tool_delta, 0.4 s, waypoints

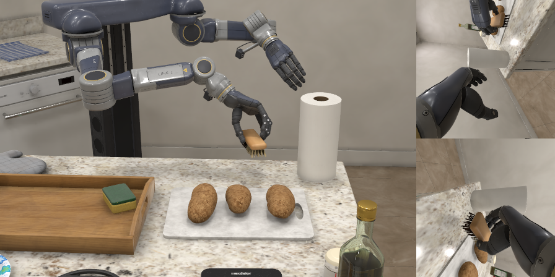R 118 642 1524, 15 77 -62, 97 0 23, 40, tips 15 18 124, 21 73 126, 4 74 125, -12 67 122, -28 69 109. L 265 559 1777, 66 75 -9, 8 5 100, 79, tips 15 0 125, 21 -94 125, 4 -94 125, -12 -94 122, -28 -94 107. Camera 761, 0 39 92, 100 1 0

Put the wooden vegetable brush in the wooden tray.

R498492501501500501485t502528493i499482496m500491498r500500500l500501500 L500500500500500500501t500501500m500500500r500500500l500498500
